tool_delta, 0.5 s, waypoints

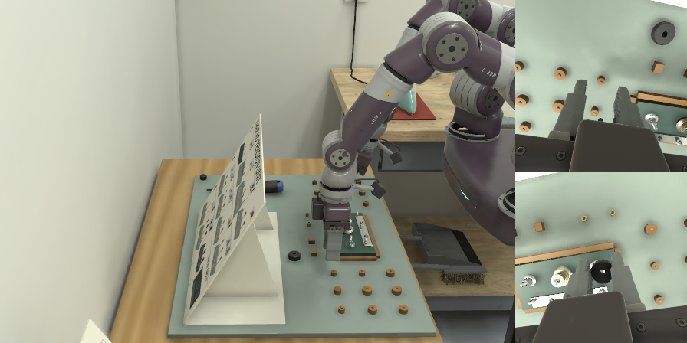R 194 681 1283, -35 94 0, -2 -1 100, 25. L 155 702 1062, -1 100 0, -1 0 100, 34. Base. Camera 781, 0 44 90, 100 0 0

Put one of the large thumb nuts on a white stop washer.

R489489495501499500490 L500500500500500500500 B500500500
